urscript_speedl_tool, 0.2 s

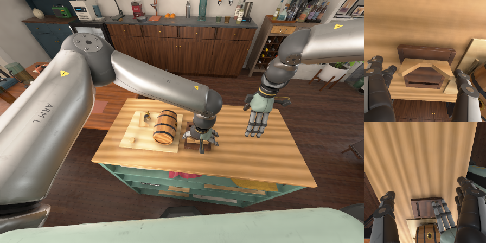R 295 433 365, 0 100 0, -11 0 -99, 126, tips 0 -75 145, 23 74 147, 0 74 147, -23 74 147. L 81 546 340, 3 97 25, -99 0 11, 125, tips 0 72 145, 23 -89 139, 0 -70 147, -23 -89 139. Base. Camera 607, 0 77 64, 100 0 0

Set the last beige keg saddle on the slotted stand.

speedl(in_tool([0.000, 0.000, 0.000, 0.00, 0.00, 0.00]), a=5) # right
rq_move(0) # right
set_thumb([0.000, 0.000, 0.000]) # right
set_index([0.000, 0.000, 0.000]) # right
set_middle([0.000, 0.000, 0.000]) # right
set_ring([0.000, 0.000, 0.000]) # right
speedl(in_tool([0.000, 0.000, 0.000, 0.00, 0.00, 0.00]), a=5) # left
rq_move(0) # left
set_thumb([0.000, 0.000, 0.000]) # left
set_index([0.000, -0.026, -0.018]) # left
set_middle([0.000, 0.000, 0.000]) # left
set_ring([0.000, -0.018, -0.013]) # left
set_base([0.000, 0.000, 0.00])
